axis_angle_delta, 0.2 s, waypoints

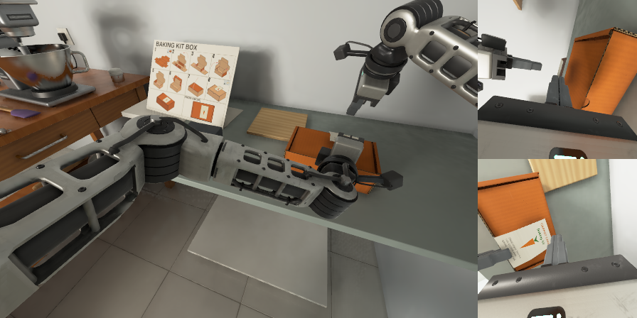R 616 -249 170, 39 -5 -92, 86 -33 38, 0. L 520 -216 123, 89 -45 -10, -9 4 -100, 0. Base. Head 6 40. Camera 124 8 387, 76 7 -64, 10 -100 0

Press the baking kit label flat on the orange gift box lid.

right position: -0.2 0.1 -3.1; rotation: 0.26 0.96 0.13 3.8
left position: 0.1 0.0 -2.1; rotation: 0.19 0.94 -0.29 0.1
base: 0.0 0.0 0.0
